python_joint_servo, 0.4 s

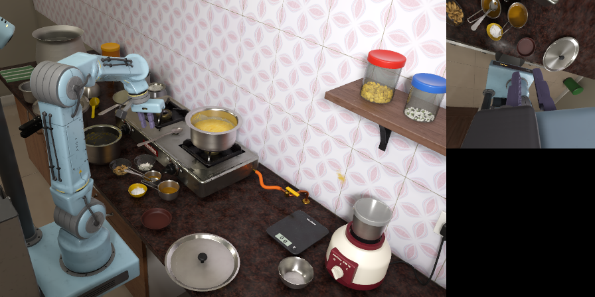R joints -17 -4 11 115 -31 79 -24, 366 136 350, 12 -11 -99, 54 -83 16, 19. Torso joints 519. Base. Camera -242 -935 1061, 56 62 -55, 77 -64 6
arm.servo_j([-0.303, -0.078, 0.191, 2.010, -0.542, 1.372, -0.421])
arm.gripper.move(0.019)
torso.move(0.519)
base.move(0.000, 0.000, 0.000)

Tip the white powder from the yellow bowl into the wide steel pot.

arm.servo_j([-0.386, 0.010, 0.288, 2.225, -0.563, 1.009, -0.213])
